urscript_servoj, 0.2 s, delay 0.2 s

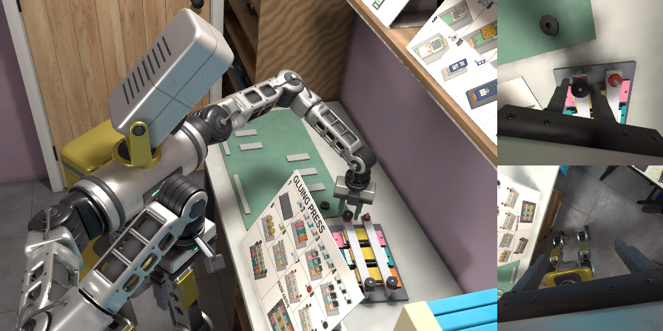R joints 106 42 -65 118 -60 114 -94, 307 -150 419, 0 0 -100, 0 -100 0, 110. L joints 37 86 -60 91 -94 67 119, 347 512 79, 0 0 -100, 92 39 0, 36. Torso joints 472. Base. Camera 710 -574 1211, -42 62 -66, 80 60 5
servoj([1.8562, 0.7263, -1.1288, 2.0651, -1.0418, 1.9935, -1.6373]) # right
rq_move(0) # right
servoj([0.6523, 1.4972, -1.0523, 1.5940, -1.6413, 1.1760, 2.0694]) # left
rq_move(171) # left
set_torso([0.472])
set_base([0.000, 0.000, 0.0000])

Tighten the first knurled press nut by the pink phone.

servoj([1.8565, 0.7274, -1.1282, 2.0662, -1.0410, 1.9934, -1.6371]) # right
servoj([0.6401, 1.4986, -1.0401, 1.5993, -1.6452, 1.1761, 1.3512]) # left
rq_move(196) # left
